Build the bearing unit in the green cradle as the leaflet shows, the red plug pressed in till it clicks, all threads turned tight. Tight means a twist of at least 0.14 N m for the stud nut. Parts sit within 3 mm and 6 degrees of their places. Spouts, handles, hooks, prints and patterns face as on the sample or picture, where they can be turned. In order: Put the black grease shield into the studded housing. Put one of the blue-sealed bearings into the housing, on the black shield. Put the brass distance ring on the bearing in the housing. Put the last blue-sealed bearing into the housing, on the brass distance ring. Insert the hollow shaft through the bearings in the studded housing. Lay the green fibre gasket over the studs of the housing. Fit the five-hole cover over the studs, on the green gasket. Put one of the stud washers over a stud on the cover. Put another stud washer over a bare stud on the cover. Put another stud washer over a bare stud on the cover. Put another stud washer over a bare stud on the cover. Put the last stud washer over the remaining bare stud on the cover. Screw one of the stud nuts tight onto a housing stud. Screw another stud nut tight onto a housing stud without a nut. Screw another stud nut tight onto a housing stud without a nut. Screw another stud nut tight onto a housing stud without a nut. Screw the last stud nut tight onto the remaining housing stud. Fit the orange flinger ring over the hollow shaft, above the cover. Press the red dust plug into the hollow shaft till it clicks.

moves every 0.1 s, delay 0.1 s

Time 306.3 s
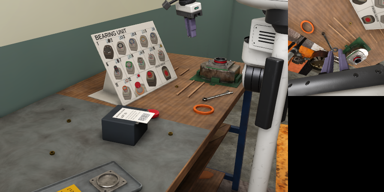C522 R545562569520598510455500589014e619531550

R522509555501503500500e504504500
R523514553
R525520550501502500500
R527526545501503500500
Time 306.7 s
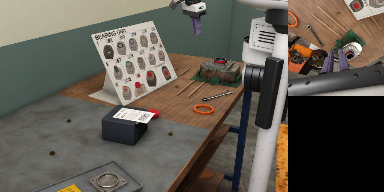C522 R556567593521597509459501591014e622535551

R527531541501503500500
R528537536501502500500
R528542531500502500500
R528545524500502500500
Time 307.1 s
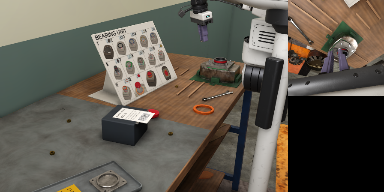C522 R565578608521597508462500593014e625541552

R526543519501502500500e515515497
R519534512501502500500e511504495
R513523507e507500496
R506512503
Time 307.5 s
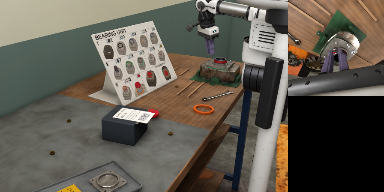C522 R576595616521597508465500594014e630547551

hold
hold
hold
hold
R500502501
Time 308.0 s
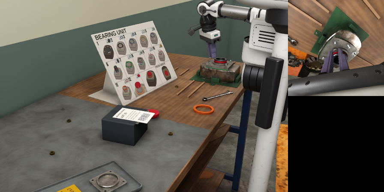C522 R577598616521597508465500594014e631547551

R499504502
R499506502
R500506502
R500506501
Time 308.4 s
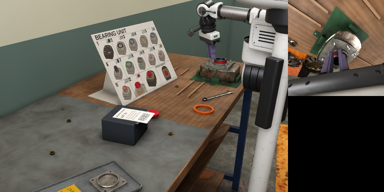C522 R577599617522597508465500594014e631548551

R500506500
R500506500
R500506500
R500506500
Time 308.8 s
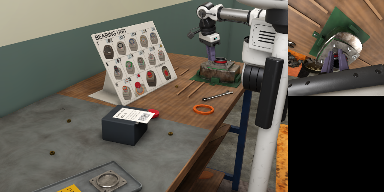C522 R577602617521597508465500594014e631549552

R500505500
R500504500
R500504500
R500504500
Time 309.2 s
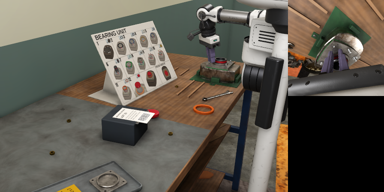C522 R577604617522597508465500594014e631550552

R500504500
R500503500
R500504499
R500504500
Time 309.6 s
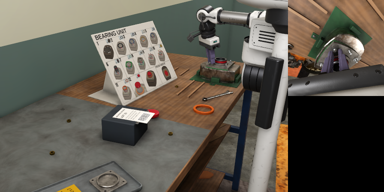C522 R577605617522597508465500594014e631551552

R500504500
R500500500
hold
hold
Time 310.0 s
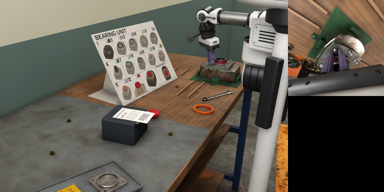C522 R577606617522597508465500594014e631551552

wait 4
R501498501
hold
R501500500
R500503500
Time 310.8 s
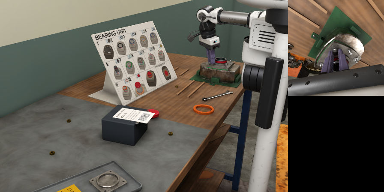C522 R577605617521597508465500594014e631551552

R500504500
R500504500
R500506500
R500500500
hold
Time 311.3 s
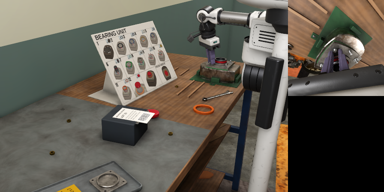C522 R577605617522597508465500594014e631551552

hold
hold
hold
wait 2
R501499500501501499500
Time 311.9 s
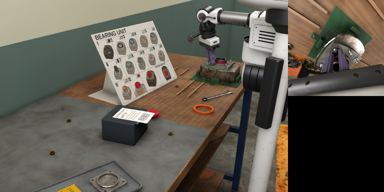C522 R577605617521597508465500594014e631551552

R502499501
R502500501
R502503500500500500500
R501504500
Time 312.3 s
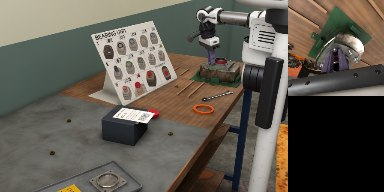C522 R577605617522597509466500594014e631551552

R501505500
R501500500
hold
hold
hold
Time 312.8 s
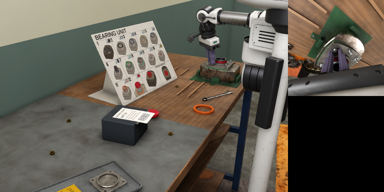C522 R577605617522597508466500594014e631551552

hold
hold
R501500500500500500507
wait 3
R501500500
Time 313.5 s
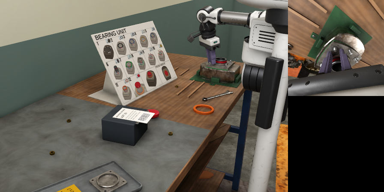C522 R578605617522597508466500594021e632551552

hold
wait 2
R500492500
R498484499500501500500
R491477496500503501500
